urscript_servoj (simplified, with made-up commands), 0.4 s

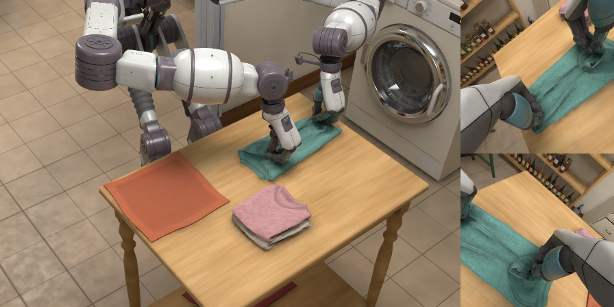R joints 133 26 -100 97 -95 75 -127, 733 34 839, -38 -14 -91, 86 30 -40, 0, tips 24 56 153, 31 67 155, 8 60 154. L joints 103 60 -63 120 71 -95 62, 637 249 833, -40 -5 -91, -91 -11 41, 0, tips 21 -52 154, 31 -61 154, 7 -64 154. Torso joints 287. Base. Camera 1913 -742 2073, -66 36 -66, 45 89 3
right: servoj([2.3238, 0.4525, -1.7459, 1.6927, -1.6608, 1.3047, -2.2181])
right: rq_move(255)
right: set_thumb([0.024, 0.056, 0.153])
right: set_index([0.031, 0.067, 0.155])
right: set_middle([0.008, 0.060, 0.154])
left: servoj([1.7896, 1.0483, -1.1050, 2.0921, 1.2456, -1.6569, 1.0762])
left: rq_move(255)
left: set_thumb([0.021, -0.052, 0.154])
left: set_index([0.031, -0.061, 0.154])
left: set_middle([0.007, -0.064, 0.154])
set_torso([0.287])
set_base([0.000, 0.000, 0.0000])

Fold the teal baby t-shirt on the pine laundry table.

right: servoj([2.3229, 0.4497, -1.7455, 1.6865, -1.6619, 1.3039, -2.2214])
right: set_thumb([0.026, 0.092, 0.134])
right: set_index([0.028, 0.040, 0.142])
right: set_middle([0.007, 0.048, 0.148])
left: servoj([1.7916, 1.0436, -1.1058, 2.0815, 1.2500, -1.6631, 1.0697])
left: set_thumb([0.027, -0.091, 0.134])
left: set_index([0.028, -0.037, 0.142])
left: set_middle([0.007, -0.051, 0.148])
